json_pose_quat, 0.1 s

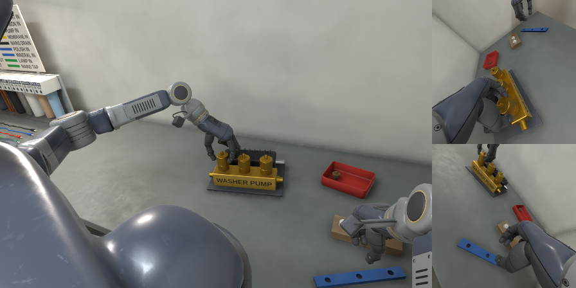R 447 -339 97, 0 0 -100, 84 54 0, 27, tips 15 26 124, 24 68 126, 6 68 125, -10 40 67, -21 39 60. L 596 91 107, 0 0 -100, -34 94 0, 38, tips 13 -19 124, 24 -71 125, 6 -73 125, -10 -43 56, -22 -41 51. Base. Camera -1 -333 594, 69 51 -51, 54 -84 -11
{"right": {"position": [0.447, -0.339, 0.097], "rotation": [0.000, 0.479, 0.878, 0.000], "gripper": 0.027, "thumb": [0.015, 0.026, 0.124], "index": [0.024, 0.068, 0.126], "middle": [0.006, 0.068, 0.125], "ring": [-0.010, 0.040, 0.067], "little": [-0.021, 0.039, 0.060]}, "left": {"position": [0.596, 0.091, 0.107], "rotation": [0.000, -0.170, 0.985, 0.002], "gripper": 0.038, "thumb": [0.013, -0.019, 0.124], "index": [0.024, -0.071, 0.125], "middle": [0.006, -0.073, 0.125], "ring": [-0.010, -0.043, 0.056], "little": [-0.022, -0.041, 0.051]}, "base": [0.000, 0.000, 0.000]}

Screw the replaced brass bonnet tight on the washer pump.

{"right": {"position": [0.447, -0.339, 0.096], "gripper": 0.026, "thumb": [0.015, 0.026, 0.125], "index": [0.023, 0.068, 0.126], "little": [-0.021, 0.039, 0.059]}, "left": {"position": [0.595, 0.091, 0.108], "rotation": [-0.002, -0.347, 0.938, -0.002], "gripper": 0.042, "thumb": [0.014, -0.017, 0.124], "index": [0.024, -0.075, 0.125], "middle": [0.006, -0.075, 0.125], "ring": [-0.010, -0.042, 0.060], "little": [-0.022, -0.040, 0.054]}}
